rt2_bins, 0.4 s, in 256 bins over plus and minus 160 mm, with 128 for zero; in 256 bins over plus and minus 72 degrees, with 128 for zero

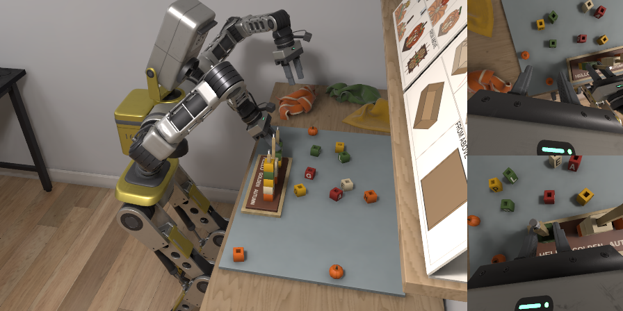R 375 84 121, 64 0 -77, 0 -100 0, 29. L 409 275 275, 34 -16 -93, -42 -91 0, 47. Base. Camera 549 -1208 1027, -20 78 -59, 97 22 -4

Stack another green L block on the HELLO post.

0 128 128 128 128 128 128 146 128 128 128 128 128 128 146 128 128 128
